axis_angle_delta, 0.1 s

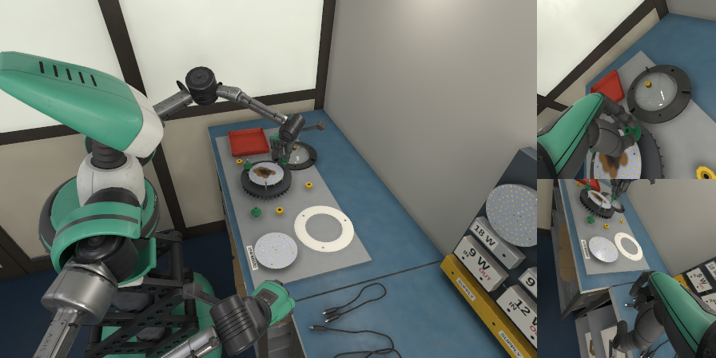R 360 -379 957, 1 0 -100, 72 70 1, 29, tips 16 16 107, 16 78 107, 6 43 74, -10 40 66, -22 39 59. L 592 198 902, -1 1 -100, 1 -100 -1, 6, tips 14 -34 124, 23 -53 126, 6 -57 126, -10 -42 56, -22 -42 51. Base. Camera 296 -664 1605, 19 72 -67, 96 -27 -1

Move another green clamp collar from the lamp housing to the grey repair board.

right position: 0.0 0.0 0.0; gripper: 3.0; thumb: 0.0 0.0 0.1; index: 0.0 0.0 0.0; middle: 0.0 0.0 0.0; ring: 0.0 0.0 0.0; little: 0.0 0.0 0.0
left position: -0.1 -0.1 0.5; rotation: -0.01 0.01 -1.00 25.8; gripper: 0.0; thumb: 0.2 -1.5 -0.5; index: -0.2 0.9 -0.3; middle: 0.0 0.8 -0.4; ring: 0.0 0.0 0.0; little: 0.1 0.1 0.1
base: 0.0 0.0 0.0
